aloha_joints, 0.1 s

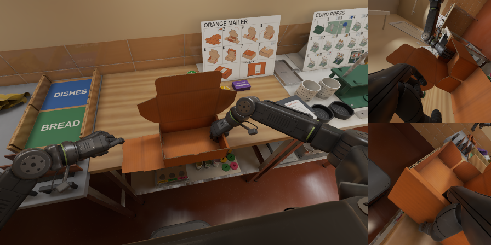R joints 40 53 -62 93 91 -62 -66, 443 -216 15, 0 -9 -100, -3 100 -9, 3, tips 14 27 104, 17 42 105, 4 43 104, -11 43 102, -24 42 91. L joints -7 53 -9 125 88 -44 -63, 411 166 139, 41 -31 -86, -17 90 -40, 32, tips 13 -9 91, 13 -70 92, 5 -36 62, -8 -34 55, -18 -33 50. Torso joints 824. Base. Head -10 54. Camera 124 -13 624, 58 -10 -81, -17 -98 0
[-0.117, 0.918, -0.164, 2.181, 1.539, -0.776, -1.108, 0.39, 0.013, -0.009, 0.091, 0.013, -0.070, 0.092, 0.005, -0.036, 0.062, -0.008, -0.034, 0.055, -0.018, -0.033, 0.050, 0.699, 0.924, -1.078, 1.620, 1.584, -1.084, -1.159, 0.04, 0.014, 0.027, 0.104, 0.017, 0.042, 0.105, 0.004, 0.043, 0.104, -0.011, 0.043, 0.102, -0.024, 0.042, 0.091, 0.824, 0.000, 0.000, 0.000, -0.174, 0.943]

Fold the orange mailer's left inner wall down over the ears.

[-0.142, 0.939, -0.123, 2.164, 1.621, -0.789, -1.122, 0.39, 0.013, -0.009, 0.091, 0.012, -0.070, 0.092, 0.005, -0.036, 0.062, -0.008, -0.034, 0.055, -0.017, -0.033, 0.049, 0.712, 0.917, -1.096, 1.628, 1.537, -1.093, -1.115, 0.00, 0.017, 0.060, 0.087, 0.016, 0.024, 0.096, 0.004, 0.034, 0.100, -0.010, 0.038, 0.100, -0.023, 0.042, 0.091, 0.823, 0.000, 0.000, 0.000, -0.174, 0.942]
